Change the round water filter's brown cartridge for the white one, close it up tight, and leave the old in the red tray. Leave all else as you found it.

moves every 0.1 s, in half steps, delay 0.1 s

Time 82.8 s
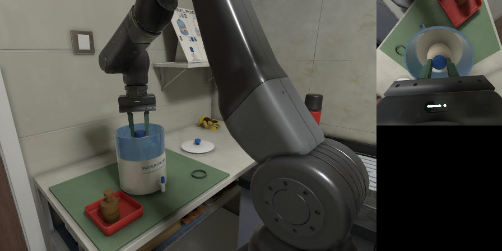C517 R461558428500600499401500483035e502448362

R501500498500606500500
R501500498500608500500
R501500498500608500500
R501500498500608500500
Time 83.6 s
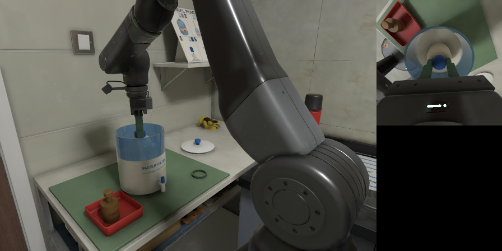C517 R461558428500600500484500599034e502448362

R501500498500608500500
R501500498500608500500
R501500498500608500500
R501500498500608500500
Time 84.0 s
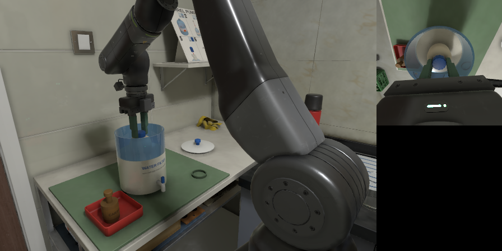C517 R461559428500600500560500580034e502448362

R501500498500608500500
R501500498500604500500
R501500498500594500500
R501500498500580500500
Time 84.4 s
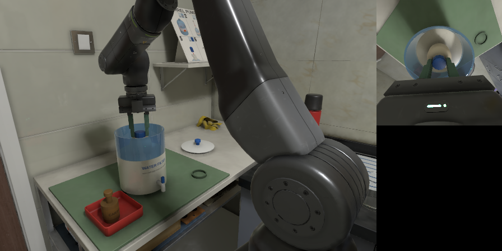C517 R461559428500600500600500504034e502448362

R501500498500568500500
R501500498500560500500
R501500498500554500500
R501500498500546500500
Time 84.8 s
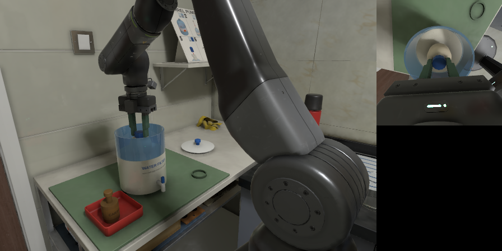C517 R461559428500600500590500456035e502448362

R501500498500538500500
R501500498500528500500
hold
hold
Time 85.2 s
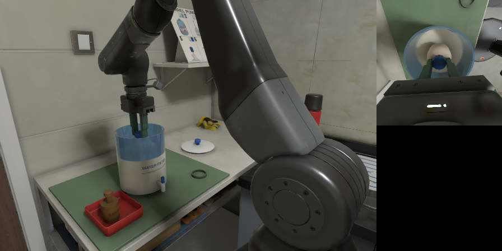C517 R461559428501600500578500437035e502448362

hold
R503498499500506500522
hold
hold
hold
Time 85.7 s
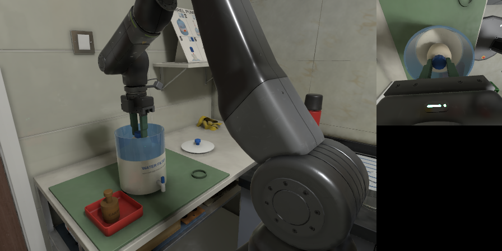C517 R461559428500600500577500436046e502448362

hold
hold
hold
hold
R501480498
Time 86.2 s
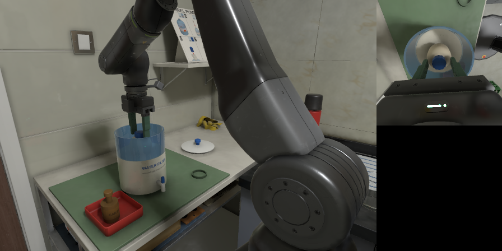C517 R461559428501600500576500435057e502448362

R501462498
R503450502502496501500
R506450509504494501500
R521460529508488498500
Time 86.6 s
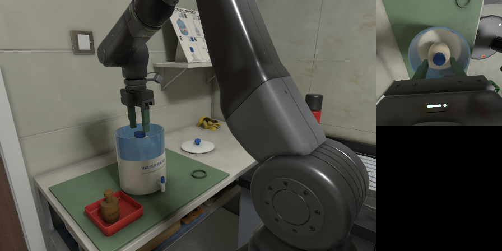C517 R461552428500600500576500436057e504446360

R535478551512482496500
R549498573515478496500
R559512587518474495500
R561522591518474495500
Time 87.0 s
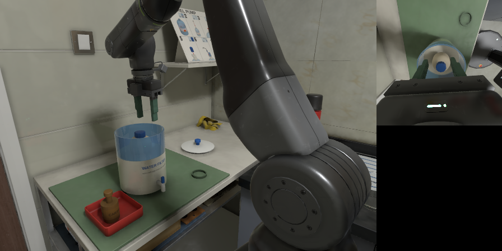C517 R468547438502600509584504446057e508446362

R559528591519474496500
R559532591521472495500
R558536589521472495500
R556538587521472495500
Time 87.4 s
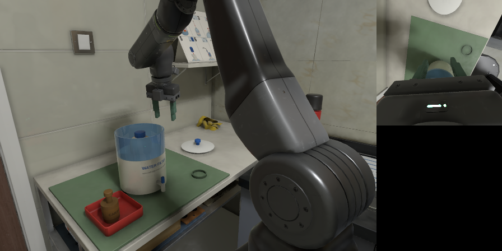C517 R483554461502597524594506467057e510451373

R556540587522472496500
R555542586522472496500
R554544583519472496500
R554546583519472496500
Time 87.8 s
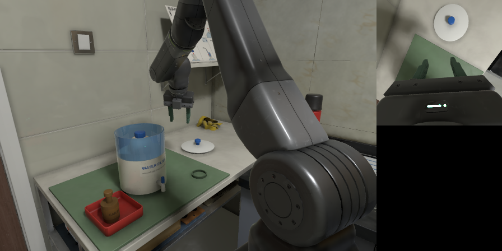C517 R495563480498592538599507489057e514457385

R553548582521472495500
R549550580521474495500
R547550576519474496500
R539548563518478498500
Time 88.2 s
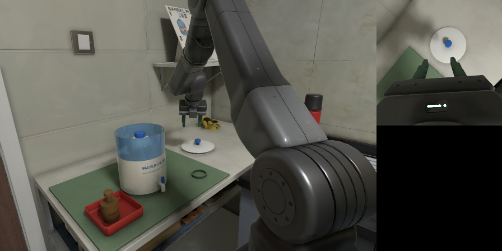C517 R506574498492586550599503510057e519467398

R530542548514482497500
R517532529508490498500
R510522514
R503512502
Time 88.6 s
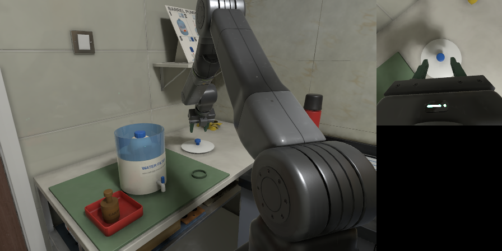C517 R512583507488582556598500521057e521474404

hold
hold
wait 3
R498496496
hold
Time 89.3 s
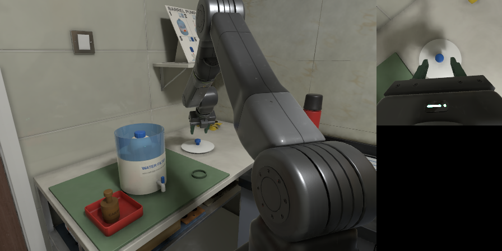C517 R512584507488582556598500521057e521475404

hold
hold
R497512505
R495528511
R496542517
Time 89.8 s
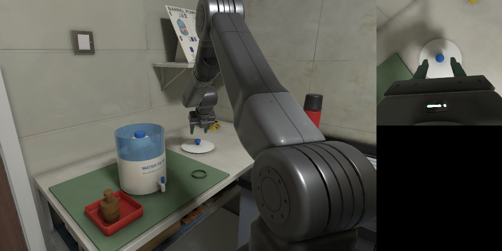C517 R512586508488582556598500521057e520477406

R495546518
R496542517
R496532512
R497522508
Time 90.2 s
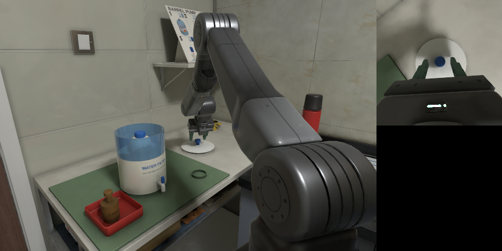C517 R511595512488582556598500521057e519485411

R498516503
R499508502
hold
hold
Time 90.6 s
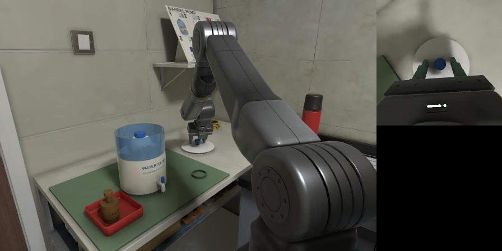C517 R510599514488582556598500521057e519488413

R499496497501500498460
R499498497501500498460
R499498497500500500460
R501498498500500500460
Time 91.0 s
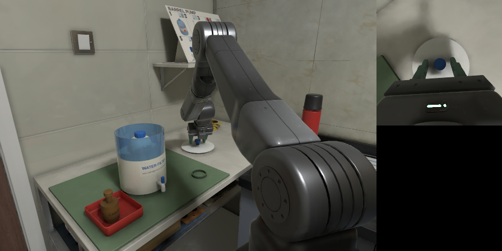C517 R510599513488582556598500521047e519488412

R501496498500500500471
hold
hold
hold
